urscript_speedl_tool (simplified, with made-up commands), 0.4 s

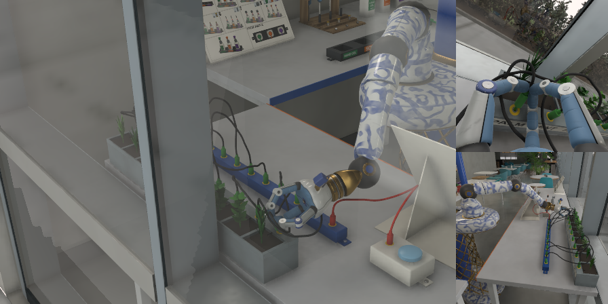R 49 892 1360, -89 18 -42, -43 -5 90, 3, tips 0 -14 133, 2 3 134, -9 7 132. Base. Camera 1013, -2 47 88, 100 5 0

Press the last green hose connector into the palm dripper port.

speedl(in_tool([-0.004, 0.004, -0.033, 0.02, -0.01, 0.15]), a=5)
rq_move(255)
set_thumb([0.000, 0.004, -0.004])
set_index([-0.004, -0.004, -0.005])
set_middle([0.006, -0.003, -0.004])
set_base([0.000, 0.000, 0.000])
